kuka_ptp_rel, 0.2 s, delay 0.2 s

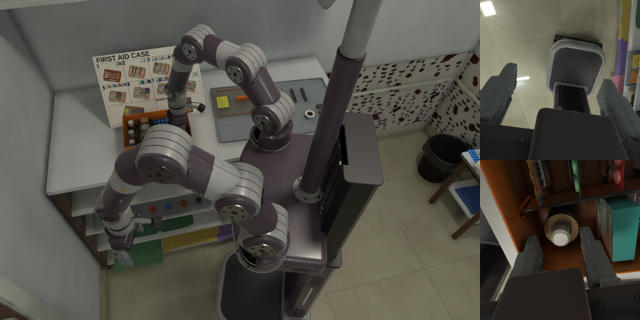R joints 29 40 38 81 5 23 -53, 408 -371 77, 0 4 -100, 33 -94 -4, 46. L joints -2 23 20 108 0 29 2, 419 179 212, 0 0 -100, 0 -100 0, 94. Torso joints 816. Base. Camera 93 567 1168, 5 -60 -80, -99 -11 2

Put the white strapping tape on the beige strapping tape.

R: PTP_REL {A1 3.51, A2 -5.32, A3 1.14, A4 4.76, A5 -0.08, A6 -0.46, A7 -3.45}
R: GRIP(61.6)
L: PTP_REL {A1 -0.03, A2 -0.07, A3 0.01, A4 0.08, A5 -0.02, A6 -0.03, A7 0.05}
